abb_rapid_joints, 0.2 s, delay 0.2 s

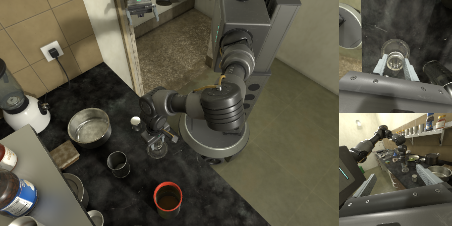R joints 65 21 -38 102 -59 30 -111, 463 33 342, -32 94 -7, 95 32 2, 110. L joints -27 116 7 118 -59 10 85, 374 521 97, 0 0 -100, 69 72 0, 43. Torso joints 669. Camera 288 935 967, 4 -55 -84, -100 -6 -1
T_ROB_R: MoveAbsJ [64.9,21.1,-38.2,102.0,-59.1,30.1,-111.4], vmax, fine, tool0;
T_ROB_R: g_MoveTo 110.0;
T_ROB_L: MoveAbsJ [-27.5,116.4,7.2,118.4,-59.1,10.0,85.4], vmax, fine, tool0;
T_ROB_L: g_MoveTo 42.9;
Set_torso [669.4];

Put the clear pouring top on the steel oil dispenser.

T_ROB_R: MoveAbsJ [64.9,21.2,-38.1,102.0,-59.1,30.2,-111.3], vmax, fine, tool0;
T_ROB_L: MoveAbsJ [-7.9,118.9,-0.2,112.2,-70.2,22.9,108.0], vmax, fine, tool0;
T_ROB_L: g_MoveTo 32.9;
Set_torso [668.5];
